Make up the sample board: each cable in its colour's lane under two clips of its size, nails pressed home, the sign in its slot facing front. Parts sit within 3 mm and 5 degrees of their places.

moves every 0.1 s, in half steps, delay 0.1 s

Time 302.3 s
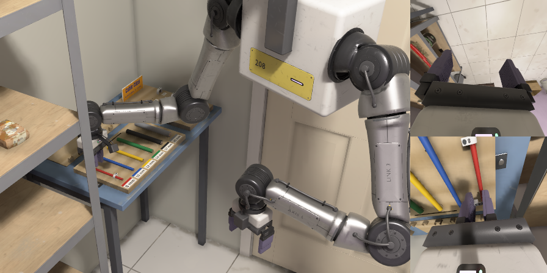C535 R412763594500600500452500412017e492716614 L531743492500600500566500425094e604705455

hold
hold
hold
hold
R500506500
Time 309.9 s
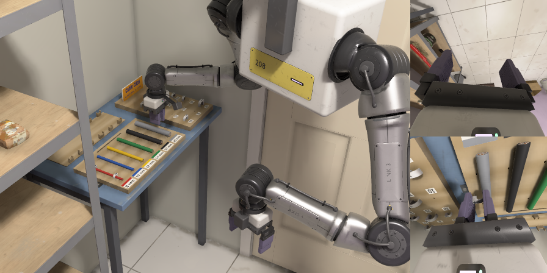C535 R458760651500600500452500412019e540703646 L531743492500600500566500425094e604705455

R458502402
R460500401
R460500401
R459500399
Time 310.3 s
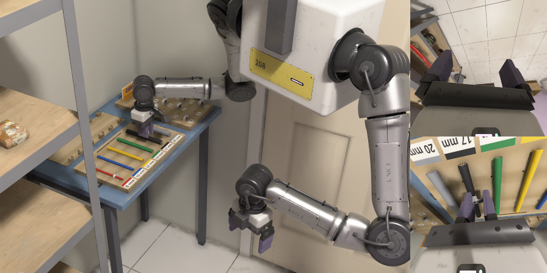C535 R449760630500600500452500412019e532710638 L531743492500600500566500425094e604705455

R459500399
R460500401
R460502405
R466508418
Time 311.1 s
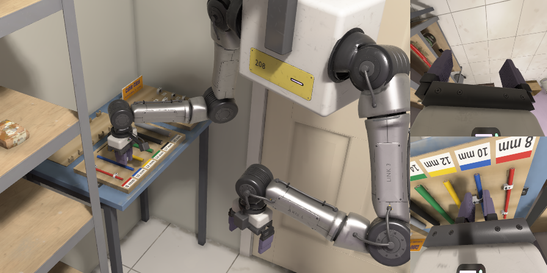C535 R436763597500600500451500413019e515719619 L531743492500600500566500425094e604705455

hold
hold
hold
R502502499
R502504499
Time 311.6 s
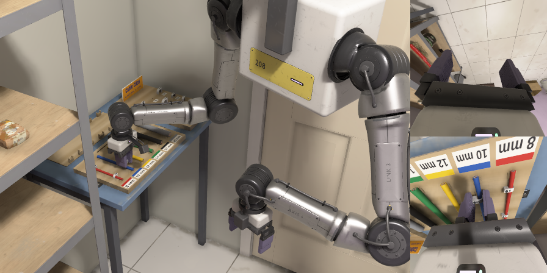C535 R436765597500600500452500413019e515719618 L531743492500600500566500425094e604705455

R502508499
R500510500
hold
R500502500
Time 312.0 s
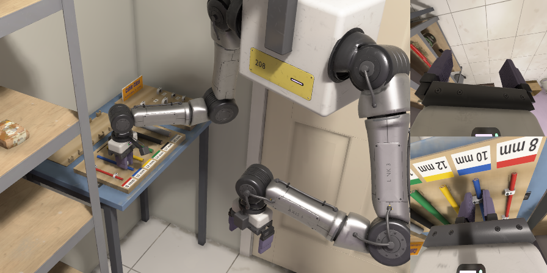C535 R436767597500600500452500413019e515719618 L531743492500600500566500425094e604705455

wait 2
R500508500
R500516500
R503522501
R507522500
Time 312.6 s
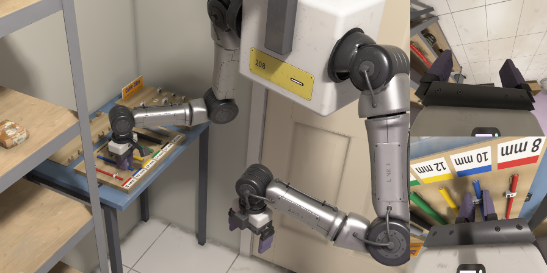C535 R436768597500600500452500413019e515719618 L531743492500600500566500425094e604705455

R509524499
hold
R506512499
R502500499
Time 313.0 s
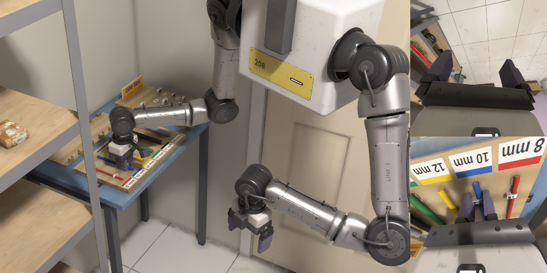C535 R436769597499600500452500413019e516719618 L531744492500600500566500425094e604705455

R499496498
hold
hold
hold
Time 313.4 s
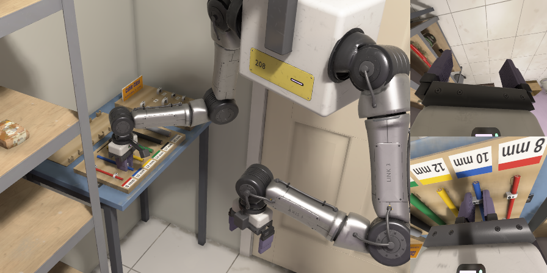C535 R436769597500600500452500413019e515719618 L532743492500600500566500425094e604706455

R500500500
hold
hold
hold
R500500500500500500514
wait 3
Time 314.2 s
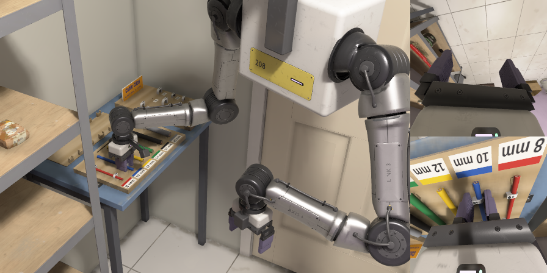C535 R436769597500600500452500413029e515719618 L531743492500600500566500425094e604705455

hold
hold
R500496500
R500484500
R502472508
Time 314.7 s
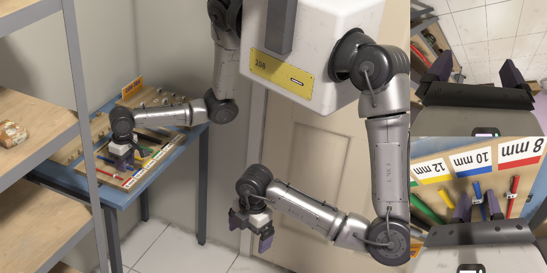C535 R436768597500600500452500413033e515719618 L531743492500600500566500425094e604705455

R508466530
R513470557
R518482582
R523494598
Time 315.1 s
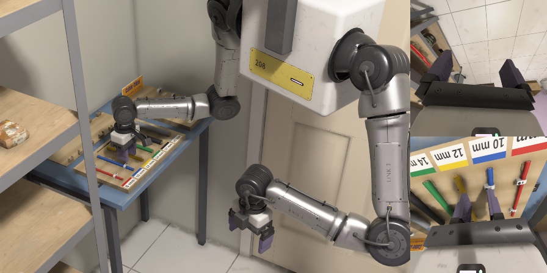C535 R438762605500600500452500413033e517718622 L531743492500600500566500425094e604705455

R525500606
R525500606
R525500606
R524500604
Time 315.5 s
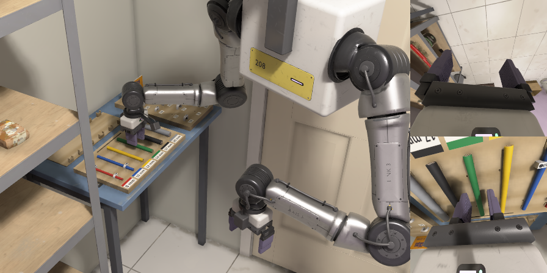C535 R443762627500600500452500413033e524713634 L531743492500600500566500425094e604705455

R525500606
R525500606
R525500606
R524500604
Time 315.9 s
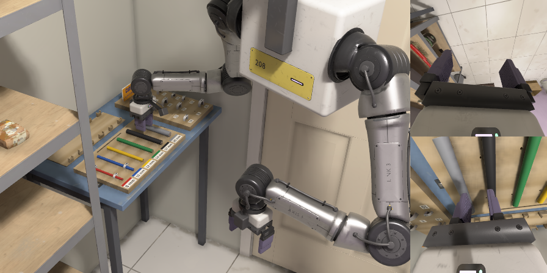C535 R448762650500600500451499413033e529707644 L531743492500600500566500425094e604705455

R524500604
R524500604
R524502604
R522506596502498499500
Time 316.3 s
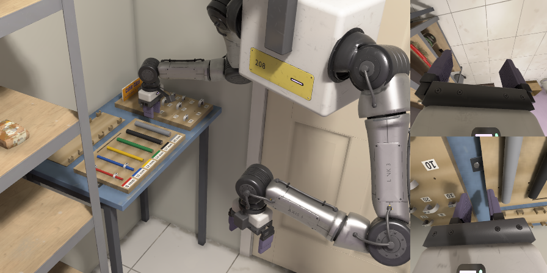C535 R454762672499600500451499413033e532701652 L531743492500600500566500425094e604705455

R518518578
R513528553
R507530524
R500524504
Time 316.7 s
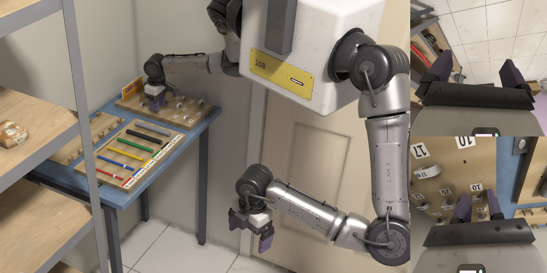C535 R457766687500600500452500412033e530698657 L531743492500600500566500425094e604705455

R499512498
hold
hold
hold
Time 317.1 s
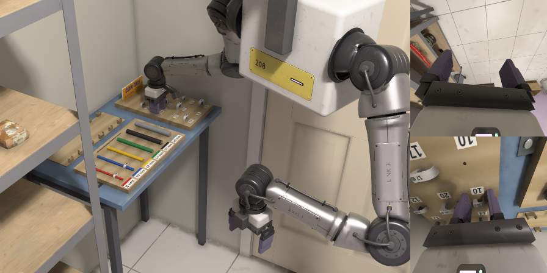C535 R457768687500600500452500412033e529698656 L531743492500600500566500425094e604705455

R502500499500500500467
hold
R500500500
hold
hold
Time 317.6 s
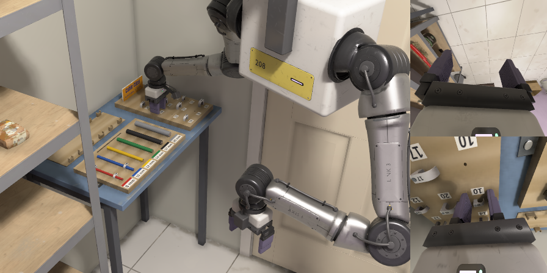C535 R457768687500600500452500412030e529698656 L531743492500600500566500425094e604705455

hold
hold
R500484500
R500466500
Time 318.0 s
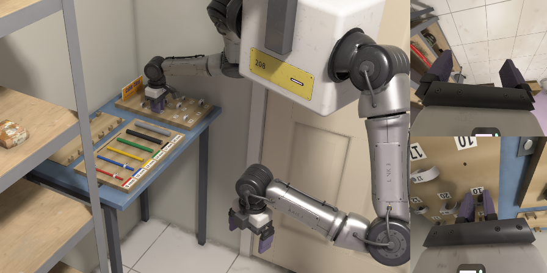C535 R457768687500600500452500412019e529698656 L531743492500600500566500425094e604705455

R495462491
R489472477
R477482449
R465488425
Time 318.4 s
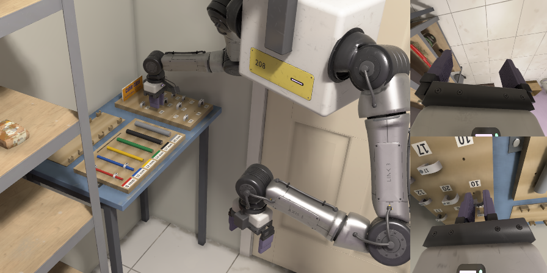C535 R456762685500600501452500412019e531697657 L531743492500600500566500425094e604705455

R458494409
R453498405
R454500402
R454500402
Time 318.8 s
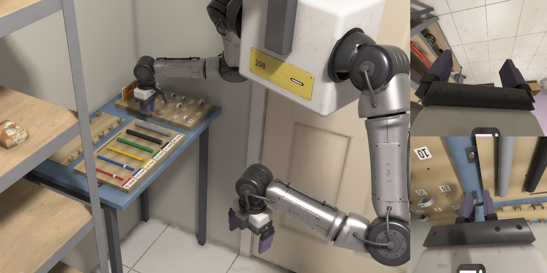C535 R448760667500600501452500412019e527701653 L531743492500600500566500425094e604705455

R454500402
R452500403
R453500405
R453500405
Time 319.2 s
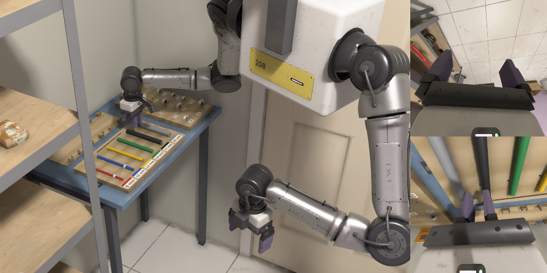C535 R438760646500600501452501412019e519707645 L531743492500600500566500425094e604705455

R454500402
R454500402
R455500404
R456502405
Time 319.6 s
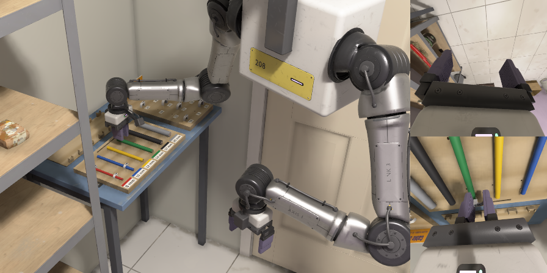C535 R428760625500600500452500412019e509712636 L531743492500600500566500425094e604705455

R462508420
R470514437498502501500
R482520462
R494524485500500500500
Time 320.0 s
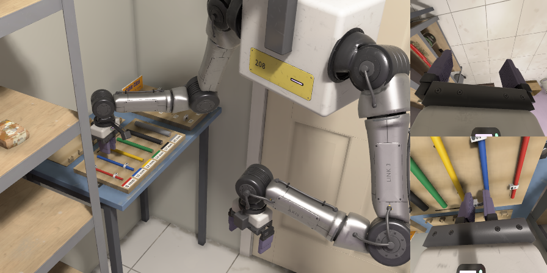C535 R420761608500600500452500412019e500715626 L531743492500600500566500425094e604705455

R499518498
hold
hold
R502502499
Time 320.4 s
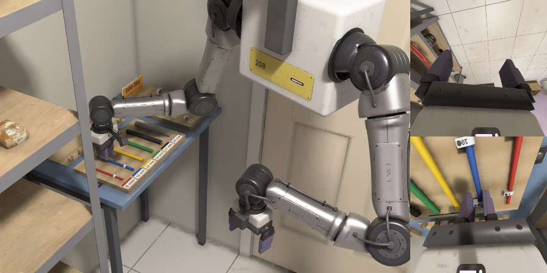C535 R419765606500600500452500412019e499715624 L531743492500600500566500425094e604705455

R502504499
R500508500
R500510500
hold
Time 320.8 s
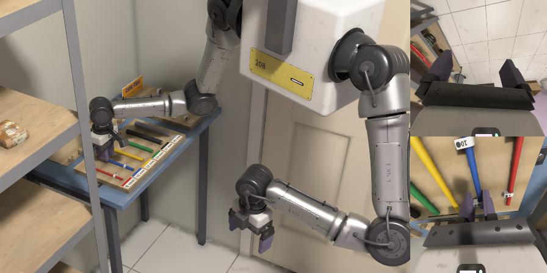C535 R419766606500600500452500412019e499715623 L531743492500600500566500425094e604705455

hold
hold
R500508500
R500518500
R504522500
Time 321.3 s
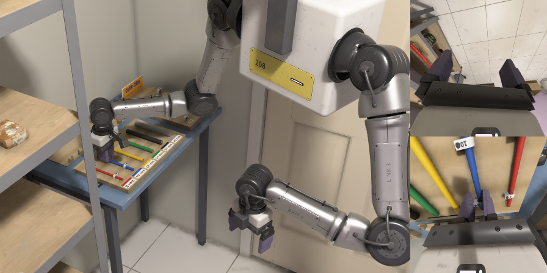C535 R419767606500600500452500412019e499715623 L531743492500600500566500425094e604705455

R509522499
R509526499
R512526500
R506512499
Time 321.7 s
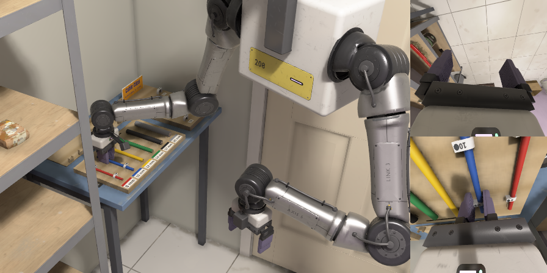C535 R419769606499600500452500412019e500715623 L531743492500600500566500425094e604705455

R500498500
R499496498
hold
hold
